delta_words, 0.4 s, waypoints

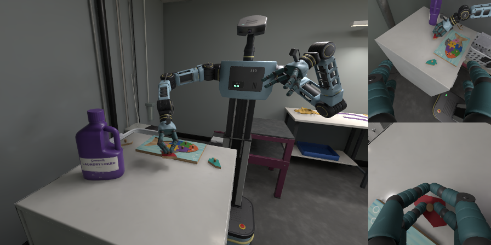R -60 375 703, 15 76 -63, -97 -1 -24, 0, tips 19 -6 131, 19 7 130, -19 13 131, -19 -12 132. L 385 82 730, -76 64 -12, -23 -10 97, 112, tips 19 66 131, 19 -66 131, -19 -66 131, -19 66 131. Base. Camera 464, 1 33 95, 100 -2 0

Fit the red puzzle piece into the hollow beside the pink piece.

R left 33 up 5 away 47 cw 30t500502499i500496499m500493497r500507498 L near 1 B500500500
